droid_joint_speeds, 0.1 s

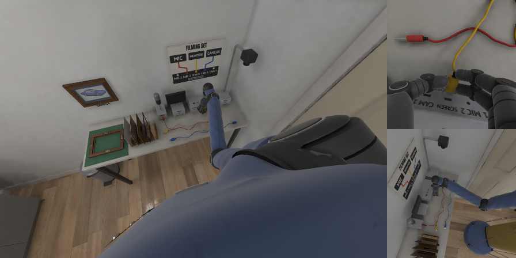R joints 18 5 26 87 -19 -103 -95, 746 -512 39, 2 -3 -100, 5 100 -3, 12, tips 0 -17 158, 15 16 159, -15 19 160. Torso joints 929. Base. Camera 118 -40 931, 48 -26 -84, -48 -87 0

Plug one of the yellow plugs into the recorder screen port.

[0.09, 0.01, 0.04, -0.11, -0.01, -0.04, -0.05, 1.00, 0.000, 0.000, 0.000, 0.000, 0.000, 0.000, 0.000, 0.000, 0.000, -0.001, 0.000, 0.000, 0.00]
